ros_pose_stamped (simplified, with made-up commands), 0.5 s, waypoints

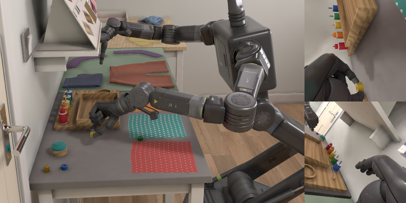R 641 -258 910, 27 50 -82, 39 72 57, 96, tips 15 -12 123, 21 106 124, 4 106 125, -13 107 122, -28 104 102. L 638 356 832, 65 27 -71, -38 93 0, 7, tips 15 -31 124, 15 -62 125, 7 -44 67, -10 -41 60, -21 -40 54. Base. Camera 580 1683 1478, -9 -92 -38, -99 10 0
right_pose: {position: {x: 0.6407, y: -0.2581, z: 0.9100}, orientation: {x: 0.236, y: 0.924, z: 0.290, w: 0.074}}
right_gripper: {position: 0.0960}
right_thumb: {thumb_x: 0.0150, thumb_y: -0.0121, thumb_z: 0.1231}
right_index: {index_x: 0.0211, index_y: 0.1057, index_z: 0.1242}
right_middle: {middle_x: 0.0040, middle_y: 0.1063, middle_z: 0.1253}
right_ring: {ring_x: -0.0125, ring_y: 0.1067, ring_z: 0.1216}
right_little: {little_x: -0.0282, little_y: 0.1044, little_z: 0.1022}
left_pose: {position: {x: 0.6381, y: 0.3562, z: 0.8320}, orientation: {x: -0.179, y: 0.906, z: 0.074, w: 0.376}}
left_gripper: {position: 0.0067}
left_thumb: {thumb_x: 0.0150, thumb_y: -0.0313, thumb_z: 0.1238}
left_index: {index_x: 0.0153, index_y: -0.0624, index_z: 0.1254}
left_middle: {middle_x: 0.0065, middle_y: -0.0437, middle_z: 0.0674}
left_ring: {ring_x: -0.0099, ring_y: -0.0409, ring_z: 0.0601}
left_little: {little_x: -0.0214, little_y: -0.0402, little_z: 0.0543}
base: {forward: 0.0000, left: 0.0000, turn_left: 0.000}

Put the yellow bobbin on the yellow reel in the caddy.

right_pose: {position: {x: 0.6411, y: -0.2590, z: 0.9093}, orientation: {x: 0.236, y: 0.924, z: 0.290, w: 0.074}}
right_thumb: {thumb_x: 0.0149, thumb_y: -0.0120, thumb_z: 0.1231}
left_pose: {position: {x: 0.6838, y: 0.1684, z: 0.8738}, orientation: {x: -0.114, y: 0.917, z: 0.051, w: 0.379}}
left_gripper: {position: 0.0000}
left_thumb: {thumb_x: 0.0156, thumb_y: -0.0344, thumb_z: 0.1231}
left_index: {index_x: 0.0156, index_y: -0.0585, index_z: 0.1242}
left_middle: {middle_x: 0.0064, middle_y: -0.0437, middle_z: 0.0672}
left_ring: {ring_x: -0.0100, ring_y: -0.0407, ring_z: 0.0602}
left_little: {little_x: -0.0207, little_y: -0.0402, little_z: 0.0546}
